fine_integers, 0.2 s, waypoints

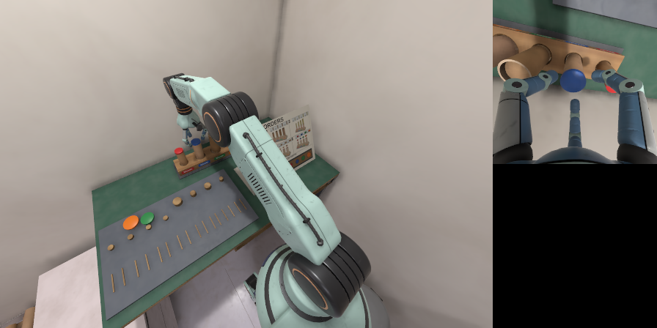R 664 46 171, 1 0 -100, 34 94 1, 60, tips 0 -38 146, 33 19 146, -33 19 147. Base. Camera 34 167 700, 53 -35 -77, -56 -83 0
66386,4586,17080,5474,30828,75,5952,0,-3789,14649,3256,1872,14649,-3266,1909,14673,0,0,0

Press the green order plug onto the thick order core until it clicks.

64489,8068,18289,5468,30848,68,6153,0,-3850,14650,3358,1929,14653,-3367,1965,14677,-1,2,1
